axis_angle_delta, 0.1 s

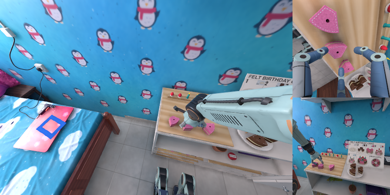R 368 29 93, 30 -20 -93, 58 -74 35, 75, tips 0 -46 146, 39 22 146, -39 23 147. Base. Camera 58 226 615, 63 14 -77, 21 -98 0

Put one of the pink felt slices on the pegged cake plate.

position: 0.1 0.0 -1.3; rotation: 0.68 0.15 0.72 0.7; gripper: 7.5; thumb: 0.0 0.0 0.0; index: 0.0 0.0 0.0; middle: 0.0 0.1 0.0
base: 0.0 0.0 0.0
